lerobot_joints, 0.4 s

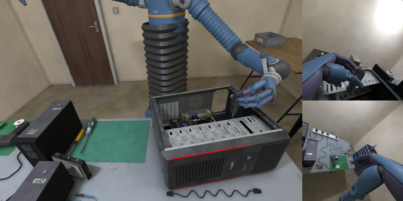R joints 106 19 -83 75 -109 84 -125, 871 12 627, 0 0 -100, 100 0 0, 116, tips 15 -27 139, 23 111 142, 6 111 142, -11 112 137. L joints -18 44 47 84 101 -42 19, 516 903 252, 78 -55 -29, -59 -80 -6, 29, tips 14 -19 145, 24 -62 142, 6 -62 141, -10 -36 58. Torso joints 468. Camera 1057 1096 598, -50 -67 -55, -76 64 -9
{"right_j1.pos": 105.9, "right_j2.pos": 18.9, "right_j3.pos": -83.2, "right_j4.pos": 74.6, "right_j5.pos": -109.1, "right_j6.pos": 84.4, "right_j7.pos": -124.5, "right_grip.pos": 100, "right_thumb_x.pos": 15.0, "right_thumb_y.pos": -27.0, "right_thumb_z.pos": 138.7, "right_index_x.pos": 23.0, "right_index_y.pos": 110.7, "right_index_z.pos": 142.2, "right_middle_x.pos": 6.1, "right_middle_y.pos": 111.0, "right_middle_z.pos": 142.1, "right_ring_x.pos": -10.6, "right_ring_y.pos": 111.5, "right_ring_z.pos": 137.5, "left_j1.pos": -18.0, "left_j2.pos": 44.4, "left_j3.pos": 47.5, "left_j4.pos": 84.3, "left_j5.pos": 101.3, "left_j6.pos": -41.9, "left_j7.pos": 19.4, "left_grip.pos": 25, "left_thumb_x.pos": 14.2, "left_thumb_y.pos": -18.5, "left_thumb_z.pos": 145.0, "left_index_x.pos": 23.7, "left_index_y.pos": -62.5, "left_index_z.pos": 141.6, "left_middle_x.pos": 6.0, "left_middle_y.pos": -61.9, "left_middle_z.pos": 141.4, "left_ring_x.pos": -9.6, "left_ring_y.pos": -36.0, "left_ring_z.pos": 58.1, "t1.pos": 468.1}

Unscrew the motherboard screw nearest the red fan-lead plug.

{"right_j1.pos": 105.9, "right_j2.pos": 18.9, "right_j3.pos": -83.2, "right_j4.pos": 74.6, "right_j5.pos": -109.1, "right_j6.pos": 84.4, "right_j7.pos": -124.5, "right_grip.pos": 100, "right_thumb_x.pos": 15.0, "right_thumb_y.pos": -27.0, "right_thumb_z.pos": 138.7, "right_index_x.pos": 23.1, "right_index_y.pos": 110.7, "right_index_z.pos": 142.2, "right_middle_x.pos": 6.1, "right_middle_y.pos": 110.9, "right_middle_z.pos": 142.1, "right_ring_x.pos": -10.6, "right_ring_y.pos": 111.5, "right_ring_z.pos": 137.5, "left_j1.pos": -17.3, "left_j2.pos": 43.9, "left_j3.pos": 47.0, "left_j4.pos": 83.4, "left_j5.pos": 101.5, "left_j6.pos": -42.0, "left_j7.pos": 18.2, "left_grip.pos": 12, "left_thumb_x.pos": 15.8, "left_thumb_y.pos": -38.4, "left_thumb_z.pos": 145.0, "left_index_x.pos": 21.8, "left_index_y.pos": -51.2, "left_index_z.pos": 137.4, "left_middle_x.pos": 5.7, "left_middle_y.pos": -51.7, "left_middle_z.pos": 136.9, "left_ring_x.pos": -9.6, "left_ring_y.pos": -36.0, "left_ring_z.pos": 58.1, "t1.pos": 468.1}
